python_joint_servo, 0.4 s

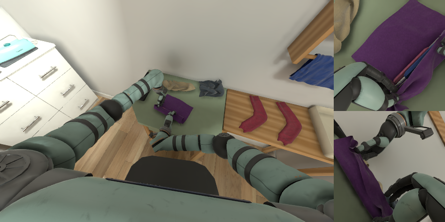R joints 47 1 -93 72 19 -132 153, 432 24 791, 62 -30 -73, 74 -9 67, 40, tips 13 13 104, 18 65 105, 4 66 105. L joints 55 16 -37 52 82 -108 40, 505 119 802, -61 20 -77, -67 39 63, 0, tips 13 -35 103, 18 -46 104, 3 -46 103. Torso joints 288. Base. Camera 107 10 1401, 52 8 -85, 13 -99 -1
right.servo_j([0.828, 0.015, -1.626, 1.252, 0.328, -2.306, 2.675])
right.gripper.move(0.040)
right.move_thumb(0.013, 0.013, 0.104)
right.move_index(0.018, 0.065, 0.105)
right.move_middle(0.004, 0.066, 0.105)
left.servo_j([0.953, 0.278, -0.639, 0.906, 1.429, -1.882, 0.691])
left.gripper.move(0.000)
left.move_thumb(0.013, -0.035, 0.103)
left.move_index(0.018, -0.046, 0.104)
left.move_middle(0.003, -0.046, 0.103)
torso.move(0.288)
base.move(0.000, 0.000, 0.000)

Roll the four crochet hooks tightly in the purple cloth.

right.servo_j([0.828, 0.017, -1.606, 1.223, 0.283, -2.259, 2.643])
right.move_middle(0.004, 0.065, 0.105)
left.servo_j([0.953, 0.277, -0.639, 0.902, 1.428, -1.879, 0.689])
left.move_thumb(0.014, -0.043, 0.100)
left.move_index(0.017, -0.040, 0.102)
left.move_middle(0.003, -0.045, 0.103)
